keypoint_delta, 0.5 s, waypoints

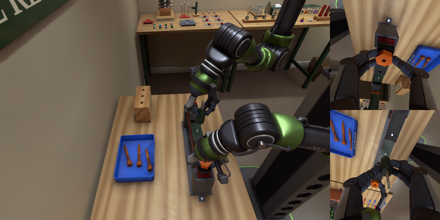R 104 429 432, 0 100 0, 90 0 44, 20, tips 0 -17 144, 12 19 146, -12 20 146. L 105 509 292, 0 97 24, -99 3 -12, 27, tips 0 21 143, 12 -23 146, -12 -23 145. Base. Camera 684, -2 69 72, 100 3 0

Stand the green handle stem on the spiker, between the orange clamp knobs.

R498544507515500507488500494t500521490i500481492m500480492 L501500501513499501484500497t500472486i500524491m500524491 B500500500
